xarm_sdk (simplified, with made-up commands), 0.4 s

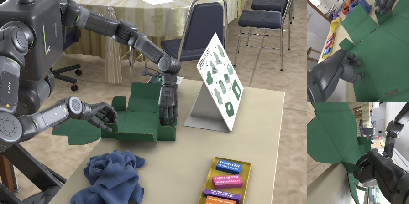R 300 -98 53, 66 13 -74, -10 99 9, 12, tips 15 35 123, 21 62 125, 4 63 125, -13 63 121, -28 64 109. L 493 42 18, 1 0 -100, -3 100 0, 27, tips 15 -26 125, 21 -67 125, 4 -68 125, -13 -68 121, -27 -70 109. Base. Camera 625 -1453 869, -10 88 -46, 99 12 0
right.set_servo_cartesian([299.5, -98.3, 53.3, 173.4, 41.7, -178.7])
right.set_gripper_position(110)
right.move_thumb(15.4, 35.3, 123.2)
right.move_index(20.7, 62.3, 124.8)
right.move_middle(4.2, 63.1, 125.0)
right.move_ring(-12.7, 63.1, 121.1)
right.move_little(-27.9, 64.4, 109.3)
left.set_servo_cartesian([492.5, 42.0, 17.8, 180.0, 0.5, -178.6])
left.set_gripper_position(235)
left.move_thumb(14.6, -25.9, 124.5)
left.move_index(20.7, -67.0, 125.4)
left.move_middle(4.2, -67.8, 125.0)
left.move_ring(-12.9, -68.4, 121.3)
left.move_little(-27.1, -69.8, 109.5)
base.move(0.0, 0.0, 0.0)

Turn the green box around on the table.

right.set_servo_cartesian([299.9, -97.9, 48.8, 173.5, 41.7, -178.6])
right.set_gripper_position(54)
right.move_thumb(14.5, 34.3, 124.2)
right.move_index(20.7, 59.2, 125.1)
right.move_middle(4.2, 59.9, 124.9)
right.move_ring(-12.6, 61.0, 121.1)
right.move_little(-27.9, 61.3, 109.3)
left.set_servo_cartesian([490.9, 43.7, 10.9, 180.1, 0.3, -178.6])
left.set_gripper_position(260)
left.move_thumb(15.5, -23.8, 124.6)
left.move_index(21.7, -67.9, 125.4)
left.move_middle(4.2, -67.6, 124.9)
left.move_ring(-12.9, -68.5, 121.3)
left.move_little(-27.0, -69.8, 109.5)
base.move(0.0, 0.1, 0.0)
